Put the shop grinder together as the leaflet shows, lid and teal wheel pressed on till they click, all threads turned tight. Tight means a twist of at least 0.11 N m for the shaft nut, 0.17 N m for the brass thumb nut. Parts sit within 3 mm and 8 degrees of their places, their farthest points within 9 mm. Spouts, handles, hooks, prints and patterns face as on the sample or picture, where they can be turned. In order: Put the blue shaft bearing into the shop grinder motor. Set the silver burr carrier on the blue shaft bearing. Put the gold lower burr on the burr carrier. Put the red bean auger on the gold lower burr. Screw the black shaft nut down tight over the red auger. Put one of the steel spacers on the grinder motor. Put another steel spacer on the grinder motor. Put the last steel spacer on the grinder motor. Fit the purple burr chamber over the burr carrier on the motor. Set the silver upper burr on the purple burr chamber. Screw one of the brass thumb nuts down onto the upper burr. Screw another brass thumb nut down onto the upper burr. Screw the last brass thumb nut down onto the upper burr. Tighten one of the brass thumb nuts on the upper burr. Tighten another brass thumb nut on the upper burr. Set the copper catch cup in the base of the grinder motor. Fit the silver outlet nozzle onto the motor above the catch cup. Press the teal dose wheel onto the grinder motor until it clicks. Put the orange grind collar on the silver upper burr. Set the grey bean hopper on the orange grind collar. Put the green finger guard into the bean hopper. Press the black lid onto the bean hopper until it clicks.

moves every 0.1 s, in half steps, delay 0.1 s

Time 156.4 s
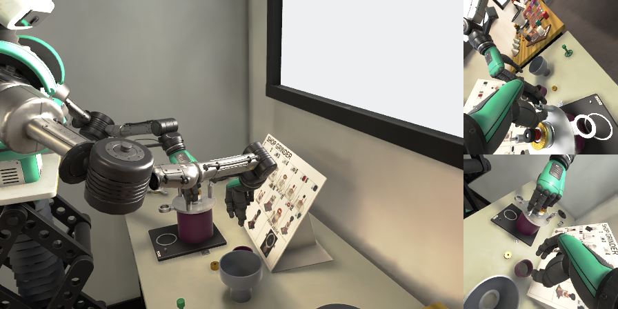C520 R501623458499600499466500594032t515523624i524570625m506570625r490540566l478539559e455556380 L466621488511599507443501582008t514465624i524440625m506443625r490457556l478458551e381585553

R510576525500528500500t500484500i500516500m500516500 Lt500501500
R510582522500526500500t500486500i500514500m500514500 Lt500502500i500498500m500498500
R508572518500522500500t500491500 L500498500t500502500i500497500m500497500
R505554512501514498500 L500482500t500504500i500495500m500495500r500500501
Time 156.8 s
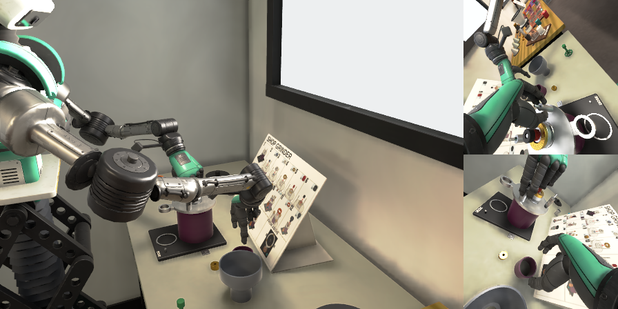C520 R503637462499600499483501598066t515507625i524588625m506588625r490540566l478539559e454561384 L466621488510599507443500582012t514467624i524438625m506441625r490457556l478458551e381585553

R502536507501508498500 L499464502t501506500i500494500m500490500r500501502l500500503
R500518503 L499446507i500497500m500493500r500502506l501502505
R502506501 L498440514t501502500i500501500m501497500r500501504l501502506
L500448531500502503500t500504500i500498500m501498500r500501506l500501503
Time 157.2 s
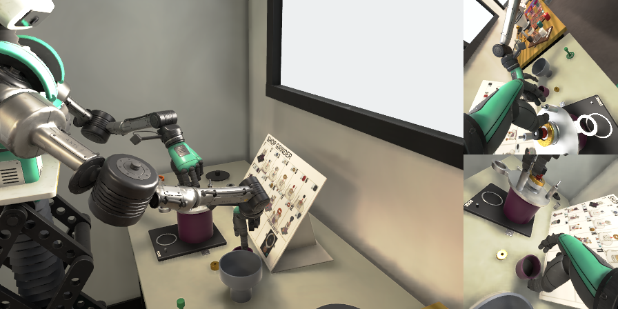C520 R504644464499600500488500599071t515504625i524590625m506590625r490540566l478539559e454565387 L466613489511599507443500582025t515472624i524432625m506432625r490459560l478459555e382584554

L498466551499504504500i500498500r500501505l500500502
R499500502500502500500 L496484575497508503500m500498500l500500502
L496498594496510505500
L494510605498510506500r500500501
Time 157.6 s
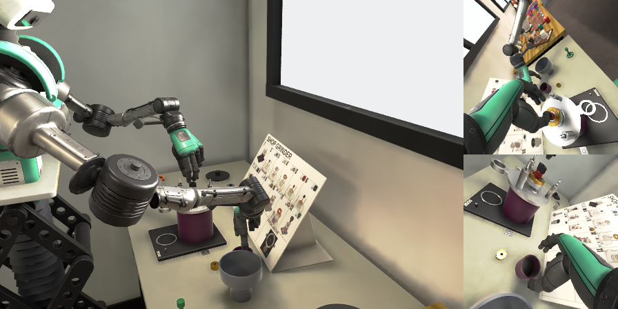C520 R504644464499600500489500599071t515504625i524590625m506590625r490540566l478539559e454565387 L465607501509599505446500584030t515475624i524431625m506431625r490460565l478460558e381580559

L494516608498510506500
L495520607498510506500l501501501
L497524605498510506500
L495526604498510506500
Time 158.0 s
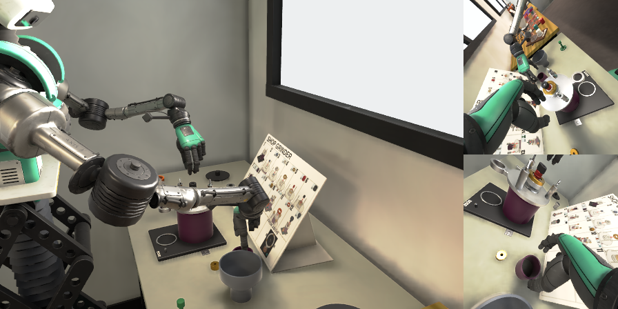C520 R504644464499600500489500599071t515504625i524590625m506590625r490540566l478539559e454565387 L464611522505600503453500588030t515476624i524431625m506431625r490460566l479460559e374576567

L495526604499510504500
L496526600499508504500
L496524594499508504500
L496522578499508504500
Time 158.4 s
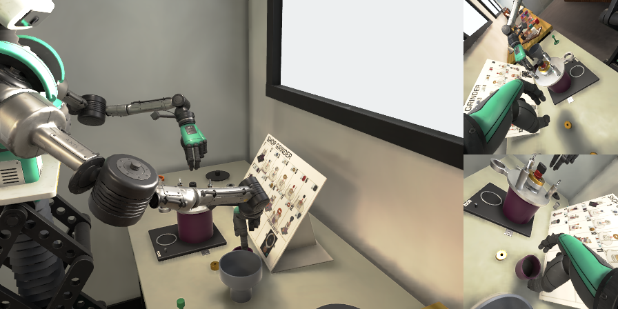C520 R504644464499600500489500599071t515504625i524590625m506590625r490540566l478539559e454565387 L463616543502600501458500591030t515476624i524431625m506431625r490460566l479461559e372573570

L496522560499506502500
L497520540499504502500
L499516526
L501508511
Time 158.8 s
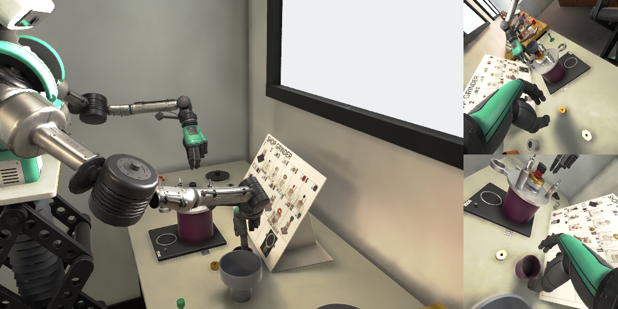C520 R504644464499600500489500599071t515504625i524590625m506590625r490540566l478539559e454565387 L462620555501600499462501593030t515476624i524431625m506431625r490460566l479461559e373572570

L499502504502500501500
L500500500
hold
L500500500
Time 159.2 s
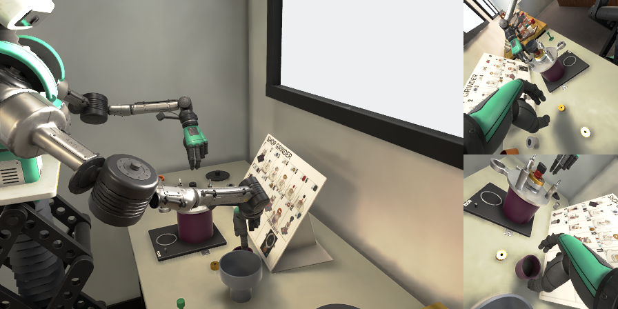C520 R504644464499600500489500599071t515504625i524590625m506590625r490540566l478539559e454565387 L462621555500600500462500593030t515476624i524431625m506431625r490460566l479461559e374572570

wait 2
R500512497
R500524497
R500536497
R501540498e500510518
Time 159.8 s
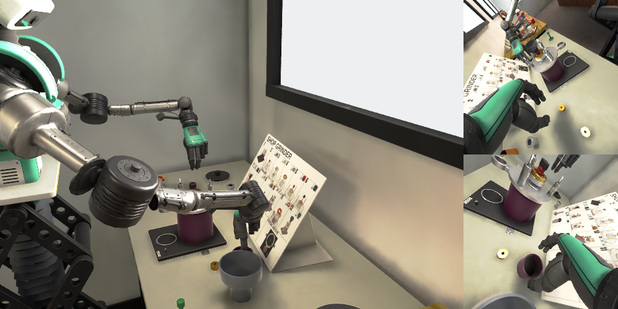C520 R503647464499600500489500599071t515504625i524590625m506590625r490540566l478539559e453566388 L462621556500600500462500593030t515476624i524431625m506431625r490460566l479461559e374572570

R500536500
R501524498
R500512500
R500502500
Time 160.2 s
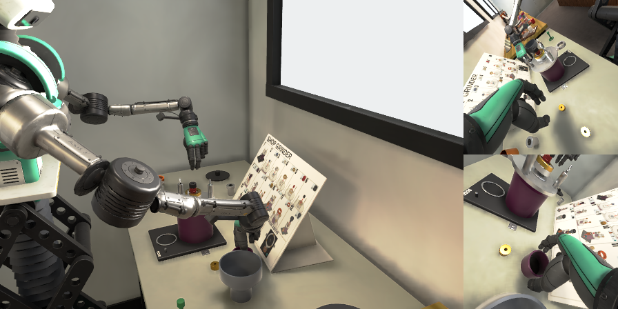C520 R504654463499600500489500599071t515504625i524590625m506590625r490540566l478539559e453569391 L462621556500600500462500593030t515476624i524431625m506431625r490460566l479461559e374572570

hold
Rt500503500i500497500m500497500
Rt500505500i500495500m500495500
Ri500495500m500495500
Rt500504500i500495500m500495500
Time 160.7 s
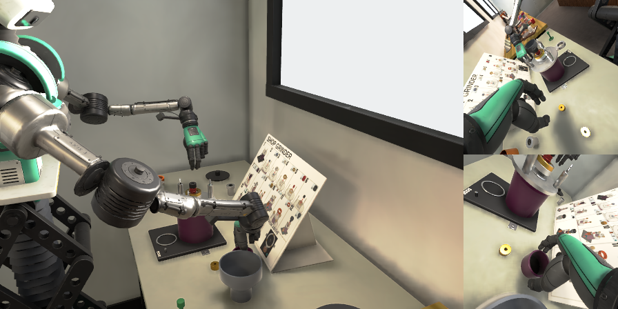C520 R504654463499600500489500599066t515506625i524588625m506587625r490540566l478539559e453569392 L462621556500600500462500593030t515476624i524431625m506431625r490460566l479461559e374572570

Rt500504500i500495500m500495500
Rt500504500i500495500m500495500
Rt500504500i500495500m500495500
Rt500501500i500499500m500499500
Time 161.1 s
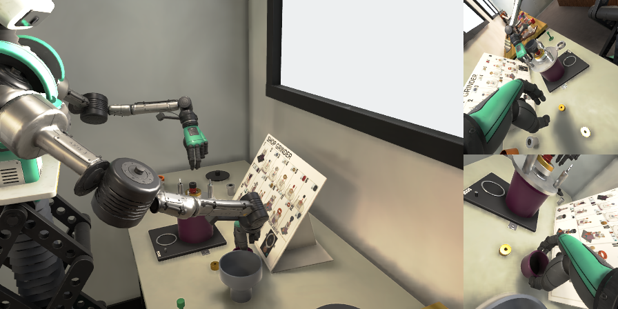C520 R504654463499600500489500599057t515510625i524582625m506582625r490540566l478539559e453569392 L462621556500600500462500593030t515476624i524431625m506431625r490460566l479461559e374572570

Rt500506500i500498500m500498499r500500499l501500499
Rt500513499i500496500m500495499r500500497l501500497
Rt501516498i499494499m500494498
Rt501514499r500500497
Rt501515498i499491499m500491498r500500497l501500498
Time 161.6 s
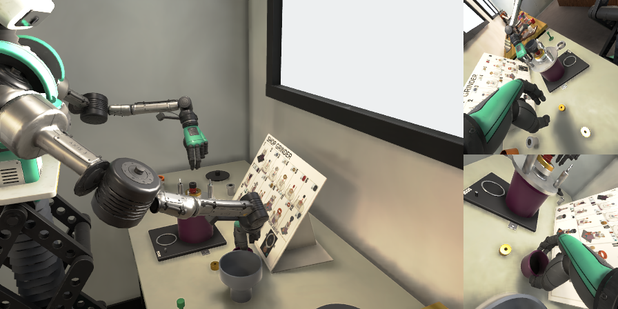C520 R504654463499600500489500599054t515512624i524581625m506581625r490540563l479539557e453569392 L462621556500600500462500593030t515476624i524431625m506431625r490460566l479461559e374572570

Rm500491499l501500498
Rr500500497l500500498
R500496500r500501497l500500498
R497482503
R493462508498502499500i499493500r500501497l500501498
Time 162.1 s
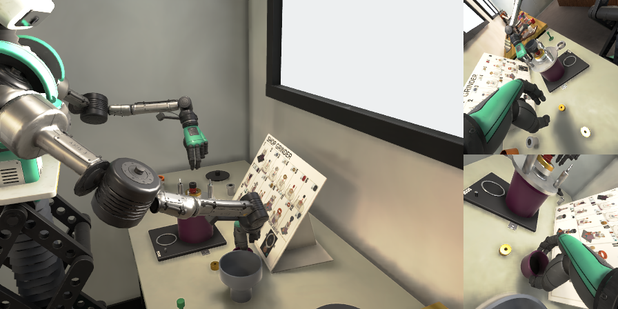C520 R503654463499600500489500599053t515512624i524580625m506580625r490540560l479539554e453569392 L462621556500600500462500593030t515476624i524431625m506431625r490460566l479461559e374572570

R482438518500508500500
R468420531500516500500
R458412540500520500500r500501499l500501499
R452410546500522500500
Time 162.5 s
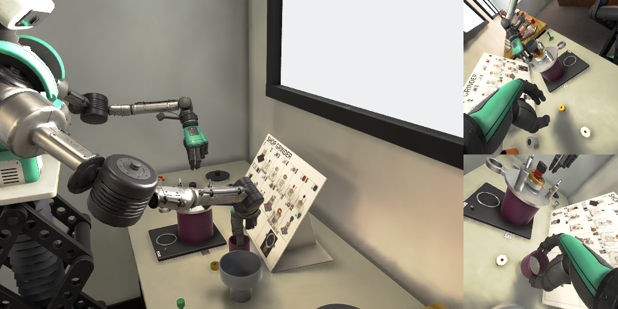C520 R500643467499600499494501600053t515512624i524580626m506580625r490541557l478540552e453564385 L462621556500600500462500593030t515476624i524431625m506431625r490460566l479461559e374572570

R450412549502524501500
R451410551502524501500r499501499l500501499e510464485
R450412549500524503500
R449414551500524503500
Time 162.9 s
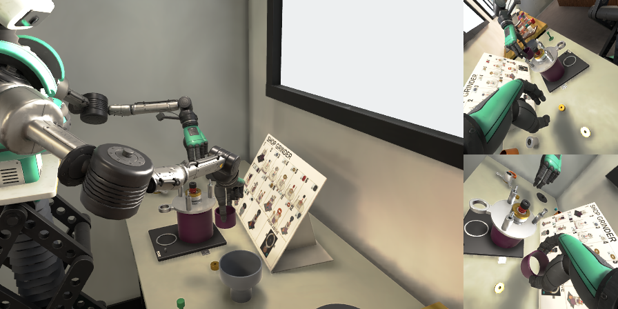C520 R491625477500600499510501599053t515512624i524580626m506580625r490542556l478541551e455557379 L462621556500600500462500593030t515476624i524431625m506431625r490460566l479461559e374572570

R447416552499526502500
R447418552500526500500
R446434554500528500500
R445456555502528501500
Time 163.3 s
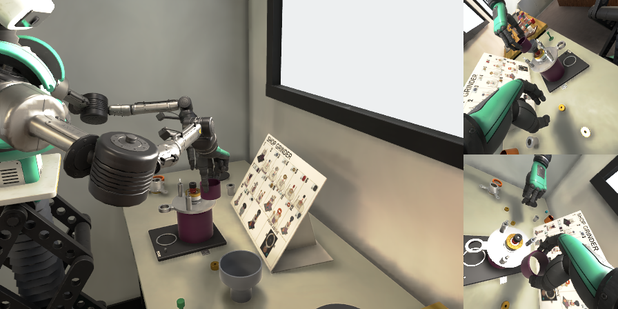C520 R481607487500600499528501596053t515512624i524580626m506580625r489542556l478542551e457553381 L462621556500600500462500593030t515476624i524431625m506431625r490460566l479461559e374572570

R447484555502526501500
R453506549500522500500
R464528535500516500500
R479540521500510500500
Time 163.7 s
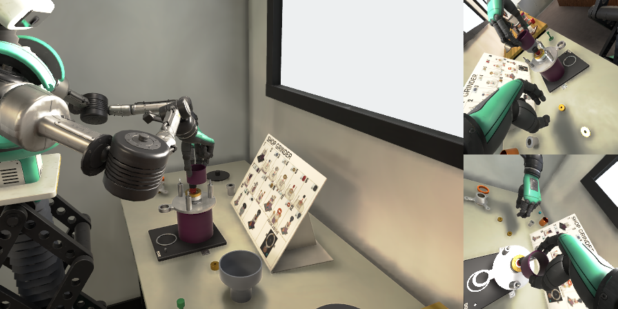C520 R470603498500600499545501590053t515512624i524580626m506580625r489542556l478542551e460556391 L462621556500600500462500593030t515476624i524431625m506431625r490460566l479461559e374572570

R491540508
R496530502e497506503
R498516499
R501506498
